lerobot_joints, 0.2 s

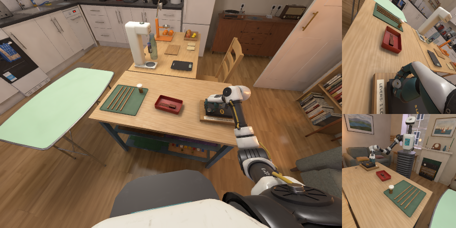R joints 25 30 90 52 -83 -36, 530 -347 839, -1 -1 -100, 78 63 -1, 19, tips 14 30 124, 24 64 125, 6 64 125, -10 40 63, -21 40 57. Torso joints 331. Base. Head -9 50. Camera 90 -17 1424, 60 -9 -80, -15 -99 0
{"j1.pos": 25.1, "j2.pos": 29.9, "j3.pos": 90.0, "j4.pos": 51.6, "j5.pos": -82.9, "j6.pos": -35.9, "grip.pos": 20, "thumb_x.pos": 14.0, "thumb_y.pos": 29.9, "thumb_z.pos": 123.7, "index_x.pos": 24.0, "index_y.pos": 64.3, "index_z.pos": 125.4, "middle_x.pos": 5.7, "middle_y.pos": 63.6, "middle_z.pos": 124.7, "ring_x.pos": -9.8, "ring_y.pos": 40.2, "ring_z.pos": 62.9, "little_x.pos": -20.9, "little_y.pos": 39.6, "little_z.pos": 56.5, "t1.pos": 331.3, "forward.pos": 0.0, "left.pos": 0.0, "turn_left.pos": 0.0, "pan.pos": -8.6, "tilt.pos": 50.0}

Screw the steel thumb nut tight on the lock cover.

{"j1.pos": 19.1, "j2.pos": 24.2, "j3.pos": 98.4, "j4.pos": 28.4, "j5.pos": -77.3, "j6.pos": -4.9, "grip.pos": 5, "thumb_x.pos": 16.4, "thumb_y.pos": 41.9, "thumb_z.pos": 120.2, "index_x.pos": 22.8, "index_y.pos": 56.8, "index_z.pos": 123.4, "middle_x.pos": 5.5, "middle_y.pos": 57.7, "middle_z.pos": 122.1, "ring_x.pos": -9.9, "ring_y.pos": 40.3, "ring_z.pos": 60.7, "little_x.pos": -20.9, "little_y.pos": 39.6, "little_z.pos": 54.6, "t1.pos": 331.3, "forward.pos": 0.0, "left.pos": 0.0, "turn_left.pos": 0.0, "pan.pos": -8.7, "tilt.pos": 50.0}
